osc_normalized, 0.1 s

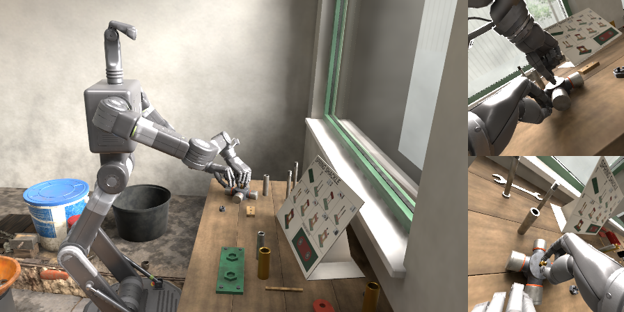R 504 0 58, 0 -1 -100, 79 -62 1, 1, tips 11 34 123, 18 56 124, 7 45 62, -10 43 56, -22 42 51. L 456 59 24, 43 -36 -83, -80 27 -53, 0, tips 14 -41 124, 23 -49 125, 6 -50 125, -10 -41 60, -21 -40 54. Base. Camera 296 -1534 739, 10 94 -33, 99 -10 3

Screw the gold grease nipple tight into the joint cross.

[0.000, 0.000, 0.000, 0.000, 0.000, 0.000, 1.00, -0.063, -0.100, 0.037, -0.012, 0.081, 0.031, 0.000, 0.000, 0.000, 0.000, 0.000, 0.000, 0.000, 0.000, 0.000, 0.000, 0.000, 0.000, 0.000, 0.000, 0.000, 1.00, 0.000, 0.000, 0.000, 0.000, 0.000, 0.000, 0.000, 0.000, 0.000, 0.000, 0.000, 0.000, 0.000, 0.000, 0.000, 0.000, 0.000, 0.000]
